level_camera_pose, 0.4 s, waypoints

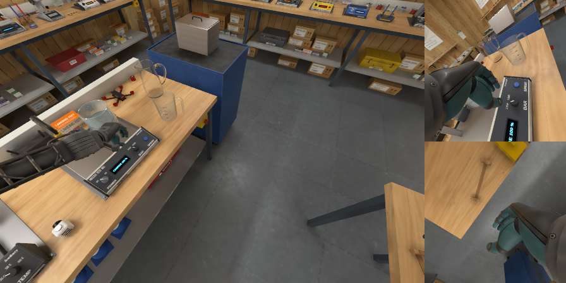R 641 488 46, 42 47 77, -20 88 -43, 42, tips 15 19 124, 21 75 125, 4 76 125, -12 76 122. L -387 563 406, -5 98 21, 4 21 -98, 24, tips 15 -27 124, 24 -66 126, 6 -66 126, -10 -40 66. Base. Head 8 55. Camera 720, 0 82 57, 100 0 0
R660622262542547577480588457042t500500500i500500500m500500500r500500500 L403641351495598521504521402024t500500500i500500500m500500500r500500500 B500500500 E500500

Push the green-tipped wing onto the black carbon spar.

R660622262542547578480588457042i500500499 L403641351495598521504521402025t500501500i500499499 B500500531
